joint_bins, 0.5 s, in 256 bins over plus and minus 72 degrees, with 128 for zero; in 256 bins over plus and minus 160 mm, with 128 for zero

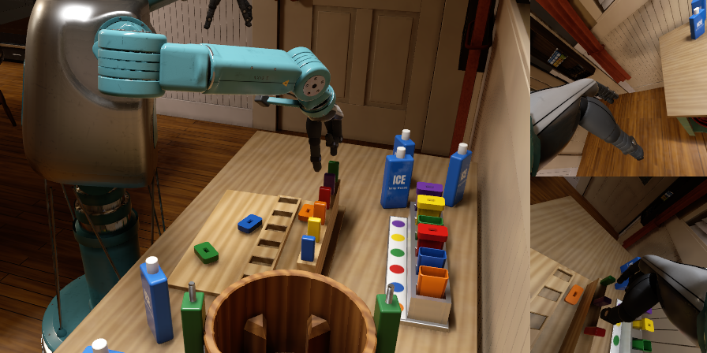R joints 39 105 -34 113 118 -44 -40, 450 -427 169, 7 -7 -100, 73 68 0, 40, tips 16 9 124, 15 84 125, 6 44 74. L joints 107 45 -53 141 84 -115 87, 398 173 304, 0 0 -100, -100 0 0, 96, tips 15 12 123, 21 -106 124, 4 -106 125. Torso joints 193. Base. Camera 67 -1277 628, 26 84 -48, 96 -29 0

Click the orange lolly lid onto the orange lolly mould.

123 118 111 131 122 142 108 106 128 128 128 128 128 128 128 128 128 128 128 128 128 128 128 128 255 128 128 128 128 128 128 128 128 128 128 128 128 128
